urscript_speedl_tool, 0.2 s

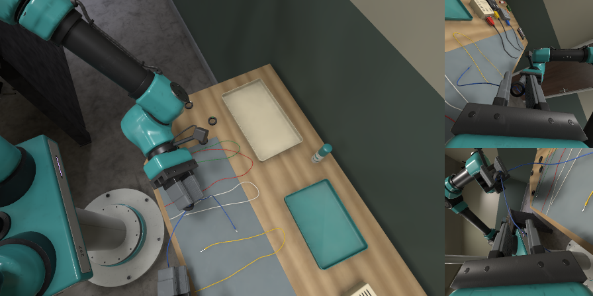R -109 567 -55, -19 11 98, 46 89 -1, 28. L -73 504 90, 52 19 -84, -53 -69 -48, 28. Camera 686, -1 93 37, 100 1 0

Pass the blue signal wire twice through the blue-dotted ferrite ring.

speedl(in_tool([0.197, -0.061, 0.038, -0.04, -0.28, 0.70]), a=5) # right
rq_move(179) # right
speedl(in_tool([0.042, 0.077, -0.019, 0.05, 0.03, 0.32]), a=5) # left
rq_move(252) # left
